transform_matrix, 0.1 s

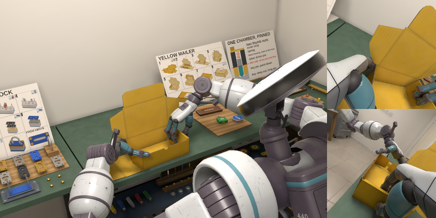R 790 -63 922, -2 17 -99, -3 99 17, 16, tips 22 43 151, 29 80 154, 6 81 154. L 783 145 940, 1 -88 -47, -98 -10 16, 119, tips 25 33 141, 30 -148 141, 6 -149 143. Base. Camera -561 690 1849, 80 -40 -45, -47 -88 -5
right matrix: -0.999 -0.031 -0.017 0.790 -0.034 0.985 0.167 -0.063 0.011 0.167 -0.986 0.922; gripper: 0.016; thumb: 0.022 0.043 0.151; index: 0.029 0.080 0.154; middle: 0.006 0.081 0.154
left matrix: 0.185 -0.983 0.008 0.783 -0.465 -0.095 -0.880 0.145 0.866 0.159 -0.474 0.940; gripper: 0.119; thumb: 0.025 0.033 0.141; index: 0.030 -0.148 0.141; middle: 0.006 -0.149 0.143
base: 0.000 0.000 0.000

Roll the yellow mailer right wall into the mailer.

right matrix: -0.999 -0.030 -0.021 0.791 -0.036 0.942 0.335 -0.064 0.009 0.336 -0.942 0.920; gripper: 0.000; thumb: 0.024 0.061 0.145; index: 0.030 0.066 0.150; middle: 0.006 0.074 0.152
left matrix: 0.177 -0.984 0.009 0.783 -0.466 -0.092 -0.880 0.144 0.867 0.152 -0.475 0.938; thumb: 0.021 0.031 0.142; index: 0.030 -0.149 0.141; middle: 0.006 -0.147 0.144
